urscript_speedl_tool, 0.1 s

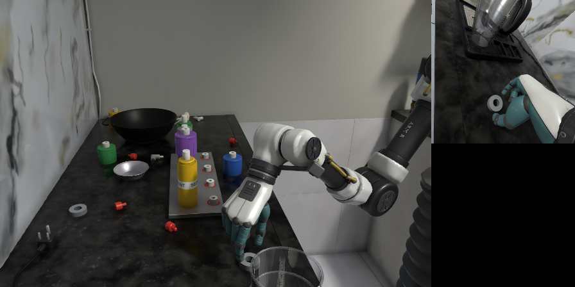R 68 465 591, 0 100 0, -63 0 -78, 31, tips 15 15 124, 15 78 125, 6 44 73, -10 40 65, -21 40 59. Base. Camera 503, 0 37 93, 100 0 0

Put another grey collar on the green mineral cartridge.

speedl(in_tool([0.009, 0.004, 0.048, 0.00, 0.00, 0.00]), a=5)
rq_move(188)
set_thumb([0.001, -0.019, 0.000])
set_index([0.000, 0.000, 0.000])
set_middle([0.000, 0.002, 0.024])
set_ring([0.000, 0.000, 0.023])
set_little([0.004, 0.000, 0.017])
set_base([0.000, 0.000, 0.00])
